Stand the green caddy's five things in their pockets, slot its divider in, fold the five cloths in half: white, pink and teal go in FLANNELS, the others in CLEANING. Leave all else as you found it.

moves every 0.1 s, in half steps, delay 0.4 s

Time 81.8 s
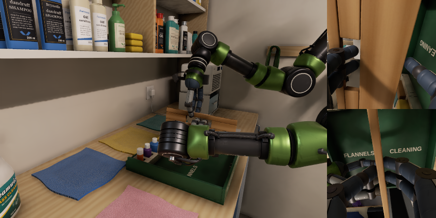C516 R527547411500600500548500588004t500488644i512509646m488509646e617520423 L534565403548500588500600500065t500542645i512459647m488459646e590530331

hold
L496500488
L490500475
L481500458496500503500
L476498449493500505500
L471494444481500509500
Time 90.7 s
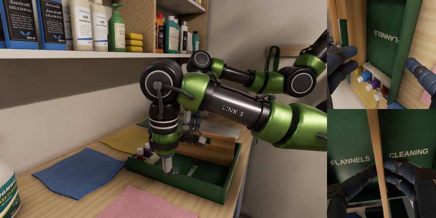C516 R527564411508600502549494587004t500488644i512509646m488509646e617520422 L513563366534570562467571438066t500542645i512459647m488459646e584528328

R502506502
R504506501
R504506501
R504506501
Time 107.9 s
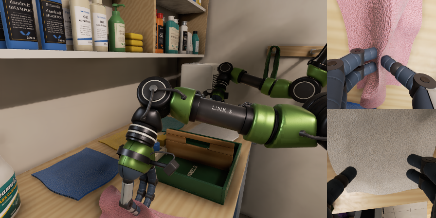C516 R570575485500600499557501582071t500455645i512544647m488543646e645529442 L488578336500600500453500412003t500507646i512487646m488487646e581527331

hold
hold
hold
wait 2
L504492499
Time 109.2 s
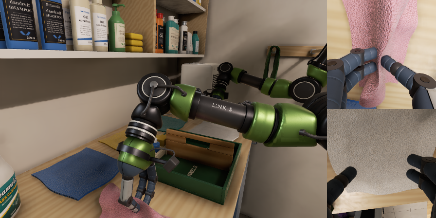C516 R570575485500600499557501582071t500455645i512544647m488543646e645529442 L488575336500600500453500412003t500507646i512487646m488487646e581527331

L504454501
L507454503
L511458508
L514458512
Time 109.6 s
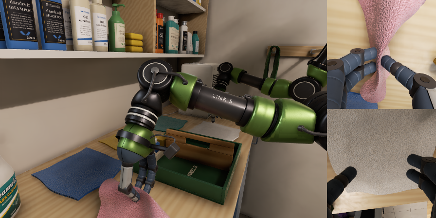C516 R570575485500600499557501582071t500455645i512544647m488543646e645529442 L488568336500600500453500412003t500507646i512487646m488487646e580526332

L519462515
L521464519
L524470524
L527478528
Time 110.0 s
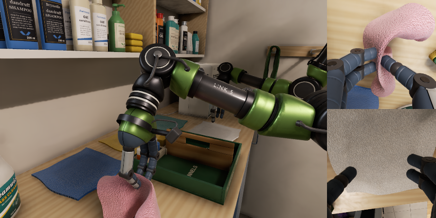C516 R570575485500600499557501582071t500455645i512544647m488543646e645529442 L489560337500600500453500412003t500507646i512487646m488487646e579526332

L527484532
L527488532
L528488534
L528490534
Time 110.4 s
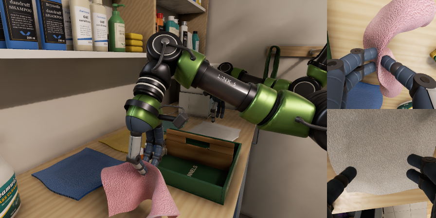C516 R570575485500600499557501582071t500455645i512544647m488543646e645529442 L494555341500600500453500412003t500507646i512487646m488487646e580526333

L528492536
L526494536
L526496536
L526494536
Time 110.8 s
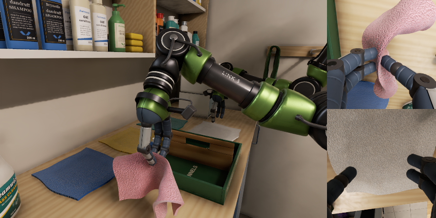C516 R570575485500600499557501582071t500455645i512544647m488543646e645529442 L497553346500600500453500412003t500507646i512487646m488487646e583527335

L526496536
L526496536
L526496536
L526496536
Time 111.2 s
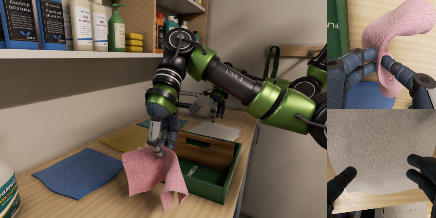C516 R570575485500600499557501582071t500455645i512544647m488543646e645529442 L502553353500600500453500412003t500507646i512487646m488487646e585527337

L523498533
L521498529
L516498524
L513498518
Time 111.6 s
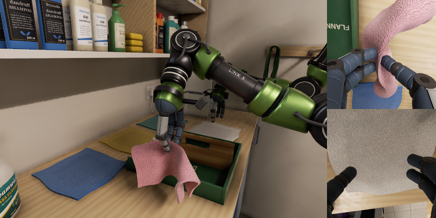C516 R570575485500600499557501582071t500455645i512544647m488543646e645529442 L506552359500600500453500412003t500507646i512487646m488487646e586528339

hold
hold
hold
hold
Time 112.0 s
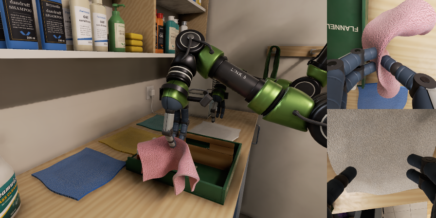C516 R570575485500600499557501582071t500455645i512544647m488543646e645529442 L509552364500600500453500412003t500507646i512487646m488487646e587528340

hold
L502498500
L502498500500502502500
hold
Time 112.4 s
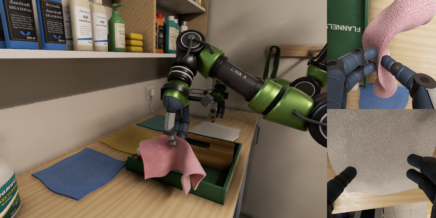C516 R570575485500600499557501582071t500455645i512544647m488543646e645529442 L509552364500600500453500412003t500507646i512487646m488487646e587528340

hold
hold
hold
hold
